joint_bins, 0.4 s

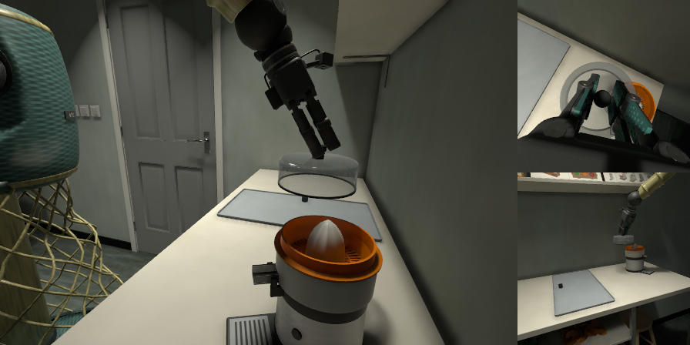R joints 147 41 9 101 98 34 61, 828 -506 1176, 49 -16 -86, -35 -94 -2, 26. Torso joints 771. Base. Camera 611 -894 1233, 23 94 -26, 97 -24 2

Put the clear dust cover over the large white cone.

142 142 109 123 130 133 122 23 127 128 128 128
